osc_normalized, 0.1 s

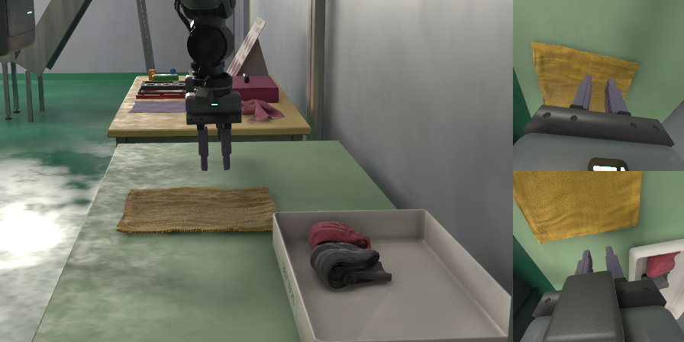R 446 -161 934, 2 1 -100, 100 2 2, 28. L 439 107 932, 3 0 -100, 100 1 3, 28. Base. Camera 438 -1554 1260, 6 97 -24, 100 -6 0

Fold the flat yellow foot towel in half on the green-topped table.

[0.036, 0.001, 0.014, -0.006, 0.014, 0.001, 0.41, 0.040, 0.009, 0.019, -0.002, 0.013, -0.001, 0.41, 0.000, 0.000, 0.000]
